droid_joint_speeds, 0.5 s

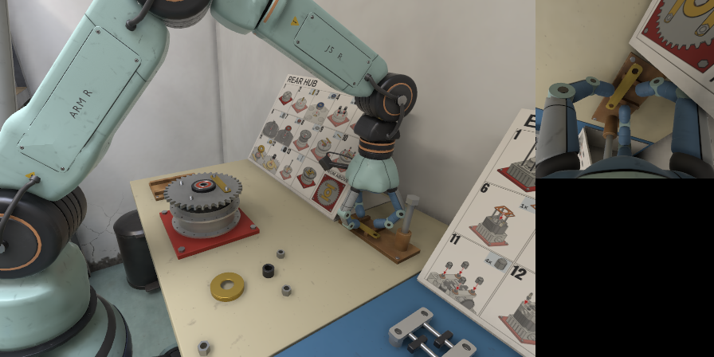R joints 19 21 89 5 58 -19, 492 -162 22, 2 -1 -100, 100 -3 2, 33, tips 0 -24 132, 21 13 133, -22 13 132. Torso joints 126. Base. Camera 66 -462 345, 49 76 -42, 84 -54 1

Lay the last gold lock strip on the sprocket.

[0.02, -0.07, 0.18, 0.09, -0.30, -0.08, 0.76, 0.000, 0.000, 0.000, 0.000, 0.000, 0.000, 0.000, 0.000, 0.000, 0.000, 0.000, 0.000, 0.000]
